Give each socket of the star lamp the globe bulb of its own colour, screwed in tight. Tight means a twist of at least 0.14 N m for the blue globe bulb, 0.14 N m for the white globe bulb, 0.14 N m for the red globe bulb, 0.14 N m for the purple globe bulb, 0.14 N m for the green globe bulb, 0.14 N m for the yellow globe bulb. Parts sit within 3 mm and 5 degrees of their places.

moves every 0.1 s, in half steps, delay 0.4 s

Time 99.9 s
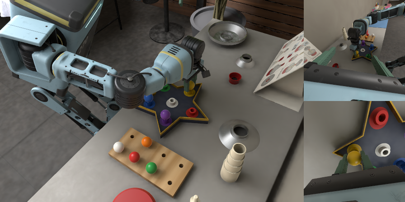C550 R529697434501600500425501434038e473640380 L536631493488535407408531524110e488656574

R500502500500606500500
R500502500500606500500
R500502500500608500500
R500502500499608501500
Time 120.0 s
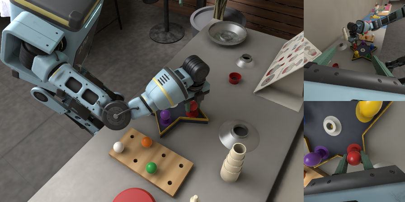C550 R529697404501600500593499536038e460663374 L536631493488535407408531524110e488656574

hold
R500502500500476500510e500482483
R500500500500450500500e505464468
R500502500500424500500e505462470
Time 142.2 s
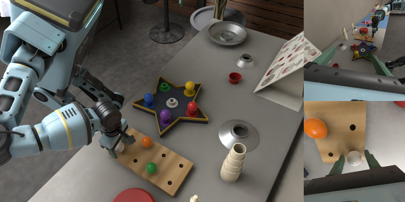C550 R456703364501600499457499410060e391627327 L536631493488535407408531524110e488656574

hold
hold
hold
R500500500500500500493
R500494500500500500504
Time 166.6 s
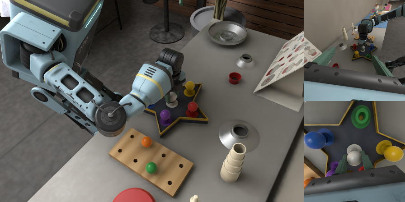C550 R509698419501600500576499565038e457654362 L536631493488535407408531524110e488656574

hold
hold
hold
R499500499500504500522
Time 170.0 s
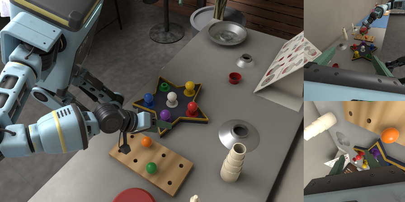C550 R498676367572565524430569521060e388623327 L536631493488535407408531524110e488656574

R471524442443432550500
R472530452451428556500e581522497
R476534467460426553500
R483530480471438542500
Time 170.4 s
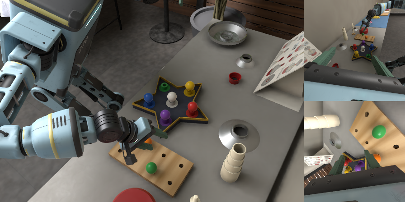C550 R494678354557579520426561471060e387622328 L536631493488535407408531524110e488656574

R490528490484458529500
R496522496491476517500
R500516500
R500508500
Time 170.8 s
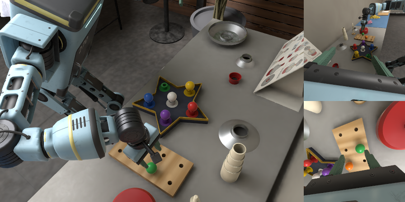C550 R488684343516599505443514419060e403627327 L536631493488535407408531524110e488656574

hold
hold
hold
hold
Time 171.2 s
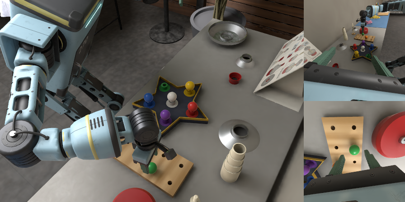C550 R486689342501600499460499408060e410629328 L536631493488535407408531524110e488656574

R500508500
R500520500
R500534500
R500544500
R499544499
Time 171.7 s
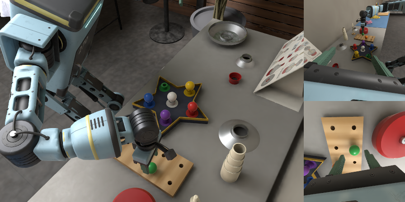C550 R486689342501600499460499408060e410629328 L536631493488535407408531524110e488656574

R500538500
R500526500
R500516500
hold
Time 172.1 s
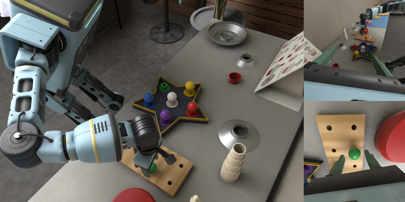C550 R486697342501600499460499408060e411631329 L536631493488535407408531524110e488656574

R500502500
hold
hold
R500500500501500501471
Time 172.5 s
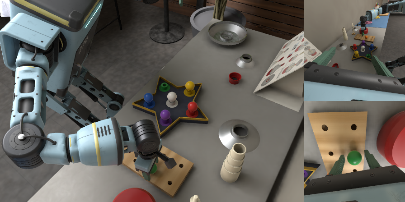C550 R486702342501600499460499408060e411633329 L536631493488535407408531524110e488656574

hold
hold
hold
hold
hold
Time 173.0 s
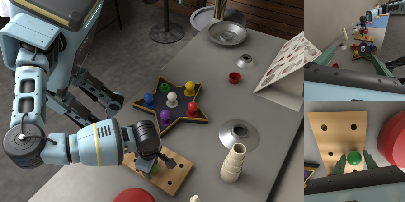C550 R486702342500600499460500408045e411633329 L536631493488535407408531524110e488656574

R500494500500500500504
R500484500
R500464500500496500500
R500442500500490500500
R501424510500484500500
R505412528500476500500
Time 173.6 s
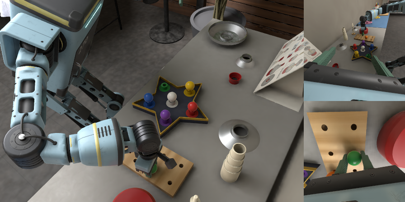C550 R486702342500600499460500408038e411633329 L536631493488535407408531524110e488656574

R509422552500472500500e521478502
R513446579500472500500
R516468596501472501500
R517486603501470501500
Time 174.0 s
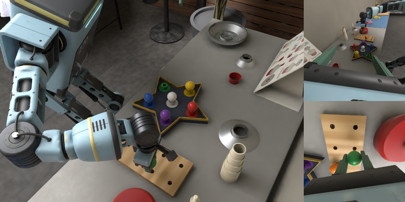C550 R487690343501600499467500406038e410630328 L536631493488535407408531524110e488656574

R516496605500470500500
R517500606500472500500
R517500606501472501500
R516500605503472500500e572504534
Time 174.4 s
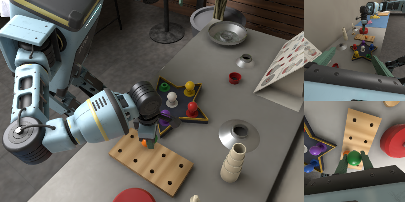C550 R489677359501600499488499401038e417627330 L536631493488535407408531524110e488656574

R516500605501470499500
R517500606500470500500
R517502606500472500500
R517500606501472499500
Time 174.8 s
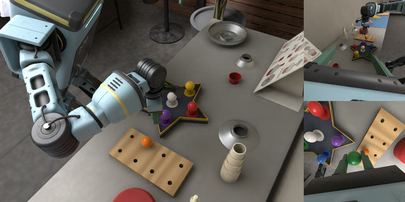C550 R492676383501600499511499401038e432630335 L536631493488535407408531524110e488656574

R516500605501472499500
R516500605500470500500
R517502603500472500500
R517506601501472499500
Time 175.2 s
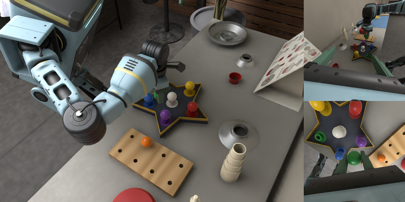C550 R496677406501600499533499405038e449632345 L536631493488535407408531524110e488656574

R512516584501476499500
R506534558500484500500
R505538531501492501500
R501530510
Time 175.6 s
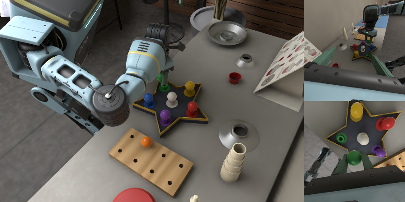C550 R499677430501600500553499415038e464633362 L536631493488535407408531524110e488656574

R500518500501500499500
hold
R500502500
hold
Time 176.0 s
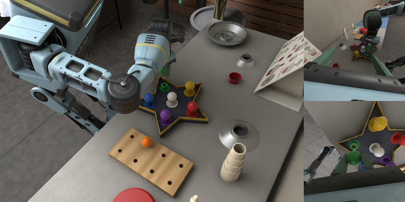C550 R501682443501600500563499422038e471636373 L536631493488535407408531524110e488656574

hold
hold
R500508500
R499518499
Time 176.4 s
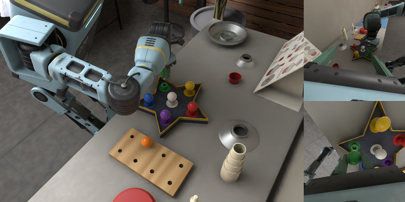C550 R501685443501600501563500423038e470638372 L536631493488535407408531524110e488656574

R499528499500502500500
R500534497
R500534500
R500530500500502500500
R500524500
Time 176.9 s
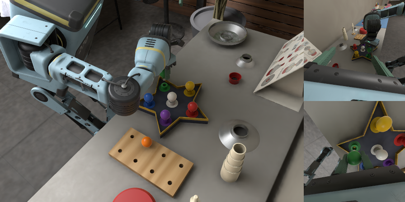C550 R501687443501600501563500423038e470639372 L536631493488535407408531524110e488656574

R500518500
R500510500
R500506500
hold
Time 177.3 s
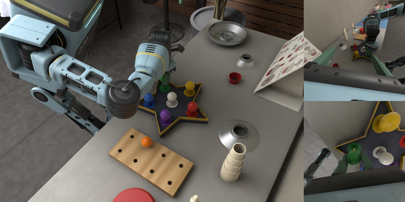C550 R501694443501600501562500422038e469642372 L536631493488535407408531524110e488656574

hold
R500506500500522500500
R500506500500548500500
R500506500500576500500
R500506500500598500500
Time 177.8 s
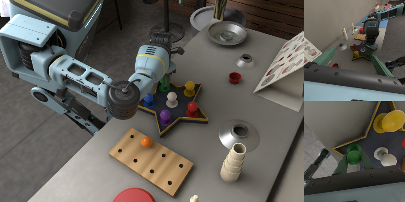C550 R501697443501600501562500422038e469643373 L536631493488535407408531524110e488656574

R500506500500606500500
R500506500500608500500
R500504500500608500500
R500504500501608501500
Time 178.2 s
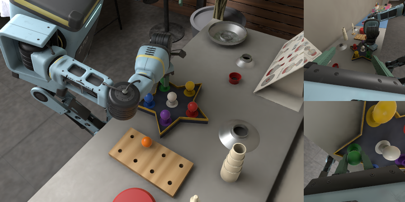C550 R501697443501600501541500409038e468645373 L536631493488535407408531524110e488656574

R499504499501608501500
R499504499500608500500
R500504497500610500500
R499504499500610500500
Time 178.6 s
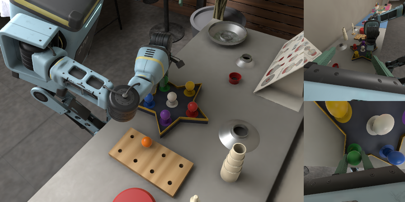C550 R501697443501600500454501411038e467649374 L536631493488535407408531524110e488656574

R499504499500608500500
R499504499500608500500
R499502499500608500500
R499502499500608500500
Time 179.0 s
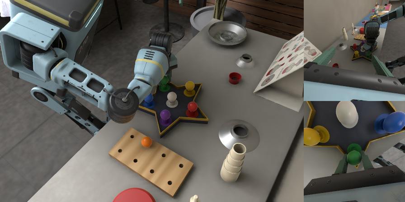C550 R501697444501600500404501473038e466654375 L536631493488535407408531524110e488656574

R497502497500610500500
R497502497500610500500
R497502497500608500500
R497502497500608500500
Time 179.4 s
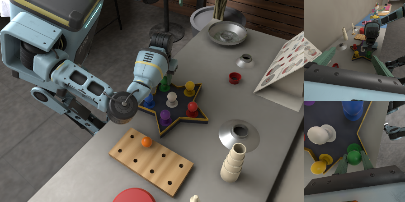C550 R501697443501600500414501551038e464660377 L536631493488535407408531524110e488656574

R496502499500606500500
R496500499501604501500e493516510
R496500499501602501500e497504503
R497500500500602500500e497502500
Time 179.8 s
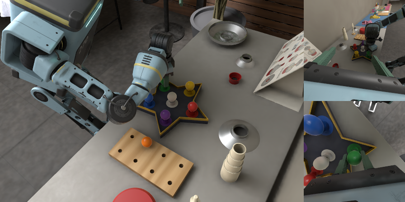C550 R501697443501600500479500598038e462666380 L536631493488535407408531524110e488656574

R497500500500586500500e501496496
R497500500501566501500e506488489
R497500500501538501500
R497500500500514500500
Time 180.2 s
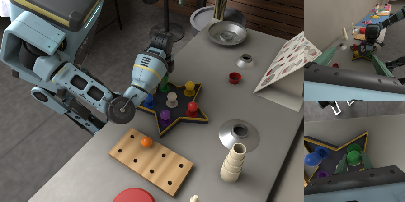C550 R501697443501600500555499584038e460669383 L536631493488535407408531524110e488656574

hold
hold
R497500500500478500510e510472482
R497500500500452500500e520444466
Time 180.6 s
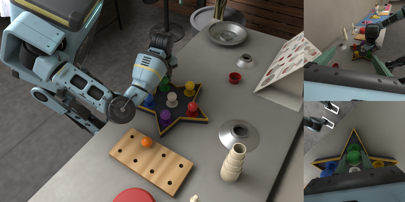C550 R501697443501600500588499548038e461668382 L536631493488535407408531524110e488656574

R500500500500424500500e527424462
R501498499500404500500
R501498499500396500500e513458485
R499500501500394500500
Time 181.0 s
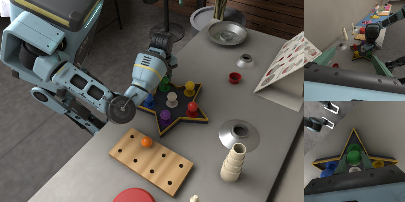C550 R501697443501600500585499552040e462665380 L536631493488535407408531524110e488656574

R500498500500394500500
R500500500500392500500
R500500500501392501500
R500500500500394500500
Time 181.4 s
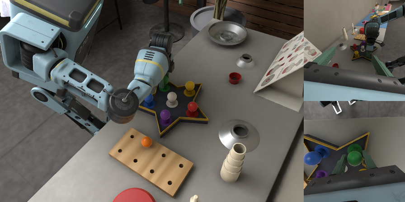C550 R501697443501600500534500594048e466653375 L536631493488535407408531524110e488656574

R500500500500394500500
R500498500500394500500
R501500499500394500500
R500500500500392500500
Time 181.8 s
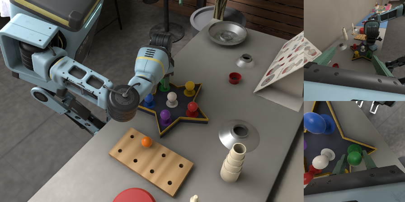C550 R501697443501600500454500589048e468648373 L536631493488535407408531524110e488656574

R500500500500392500500
R500500500500394500500
R500500500500394500500
R500500500500394500500
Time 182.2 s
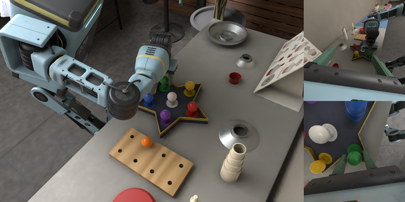C550 R501697443501600500404501528048e469644373 L536631493488535407408531524110e488656574

R500500500500392500500
R500500500500392500500
R500500500500394500500
R500500500500394500500
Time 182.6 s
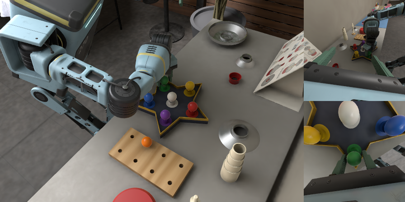C550 R501697443501600500414501449048e469640372 L536631493488535407408531524110e488656574

R500500500499394499500
R500500500499396499500
R500500500500414500500
R500500500499444501484
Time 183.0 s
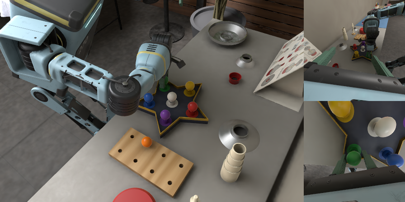C550 R501697443501600501469501405048e470637372 L536631493488535407408531524110e488656574

R500500500500492500500
R500500500500536500500e500498500
R501500499500574500500
R501500499500596500500
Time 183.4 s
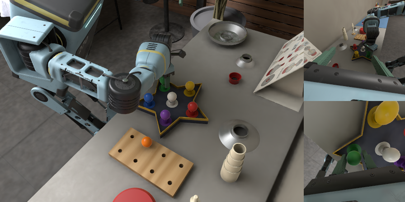C550 R501697443501600501551500414048e471635372 L536631493488535407408531524110e488656574

R501500499500606500493
R501500499500608500500
R501500499500608500500
R501500499500608500500
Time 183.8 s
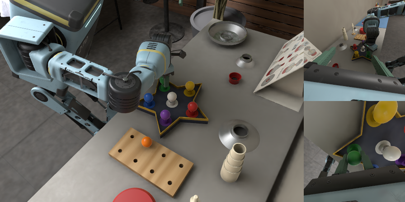C550 R501697443501600500532500405038e471635372 L536631493488535407408531524110e488656574

R500500497501608499500
R500500497501606499500e496508496
R500500497500606500500
R500500497501608499500
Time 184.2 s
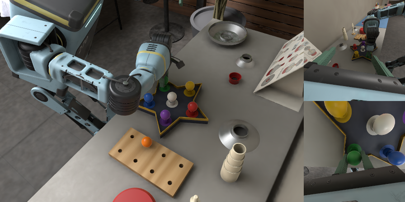C550 R501697443501600500454500411038e470638373 L536631493488535407408531524110e488656574

R500500497501608499500
R500500497500608500500
R499500496500608500500
R499500496500608500500
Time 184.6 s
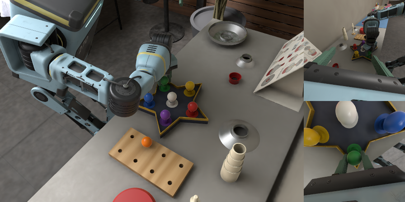C550 R501697444501600500404501473038e470641373 L536631493488535407408531524110e488656574

R497500497500608500500
R497500497500606500500
R497500497499606501500
R497500497499608501500
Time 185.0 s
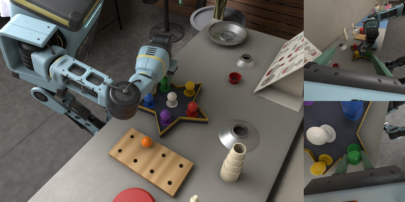C550 R501697444501600501415500552038e468645373 L536631493488535407408531524110e488656574

R497500497500608500500
R496500499500608500500
R496500499500606500500
R497500500501602501500e494516506
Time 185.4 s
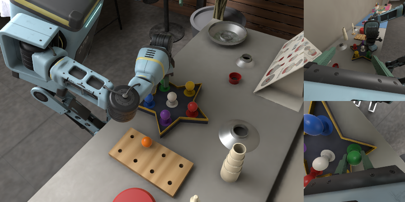C550 R501698443501600501479500598038e467650374 L536631493488535407408531524110e488656574

R497500500501584501500e501496499
R497500500500560500500
R497500500500534500500e501496499
hold
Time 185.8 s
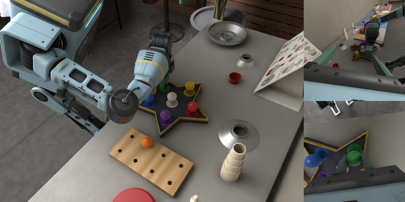C550 R501698443501600500557499582038e465655375 L536631493488535407408531524110e488656574

hold
hold
R497500500500476500510
R497500500500450500500
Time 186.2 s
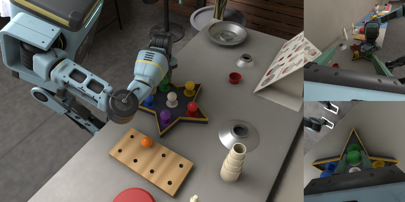C550 R501698443501600500589499546038e465655375 L536631493488535407408531524110e488656574

R500500500500424500500
R501500501500402500500
R500500500500394500500
R500498500500394500500
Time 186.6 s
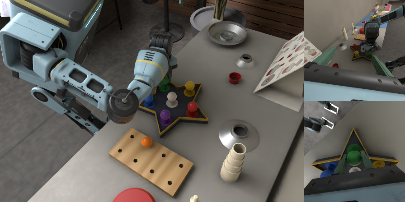C550 R501698443501600500586499552046e466654375 L536631493488535407408531524110e488656574

R500500500500394500500
R500500500500394500500
R500500500500394500500
R500500500500392500500
